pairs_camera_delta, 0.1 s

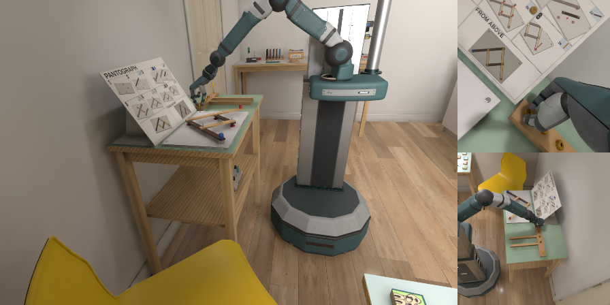R -153 -256 1267, 6 89 46, -98 -2 18, 4, tips 16 33 124, 16 60 125, 6 44 69. Base. Camera 1174, -7 -89 -46

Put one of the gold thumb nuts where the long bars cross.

position x=+0 y=-2 z=-1 grip=-4 thumb thumb_x=+1 thumb_y=+10 thumb_z=-3 index index_x=+2 index_y=-10 index_z=-3 middle middle_x=+0 middle_y=+0 middle_z=-2 | base forward=+0 left=+0 turn_left=+0.0
